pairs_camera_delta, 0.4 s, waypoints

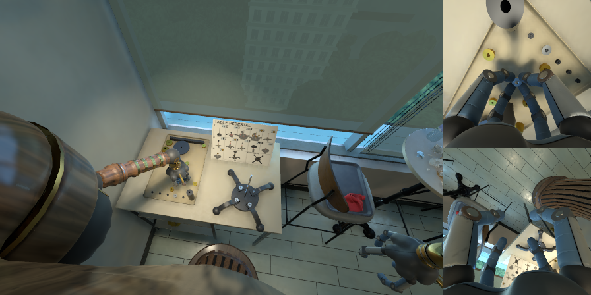R 559 394 661, 0 55 84, -95 -26 17, 80, tips 0 -50 179, 50 0 179, 0 50 179, -50 0 179. L -261 203 1209, -2 56 83, -27 79 -54, 17, tips 0 18 179, 19 0 178, 0 -19 179, -18 0 178. Base. Camera 2053, 0 -55 -84

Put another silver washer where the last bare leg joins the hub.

R: position x=+0 y=+1 z=-1 rotation rx=+0.1 ry=+0.0 rz=+0.0 grip=-1 thumb thumb_x=+0 thumb_y=+0 thumb_z=+0 index index_x=+0 index_y=+0 index_z=+0 middle middle_x=+0 middle_y=+0 middle_z=+0 ring ring_x=+0 ring_y=+0 ring_z=+0 | L: position x=+95 y=-51 z=+17 rotation rx=-1.4 ry=+18.3 rz=+30.1 grip=-15 thumb thumb_x=+0 thumb_y=-7 thumb_z=-3 index index_x=-8 index_y=+0 index_z=-4 middle middle_x=+0 middle_y=+10 middle_z=-5 ring ring_x=+8 ring_y=+0 ring_z=-4 | base forward=+0 left=+0 turn_left=+0.0
